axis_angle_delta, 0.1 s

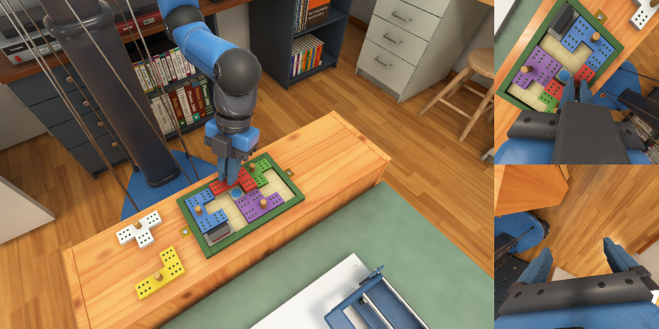R 513 -426 82, 1 0 -100, 71 -71 1, 94. L 502 113 46, 15 -28 -95, -88 -48 0, 12. Base. Camera 807 -5 530, -51 28 -81, 53 84 -5

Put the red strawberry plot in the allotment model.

right position: 0.0 0.0 0.0
left position: -0.1 0.0 -0.5; gripper: 0.0
base: 0.0 0.0 0.0
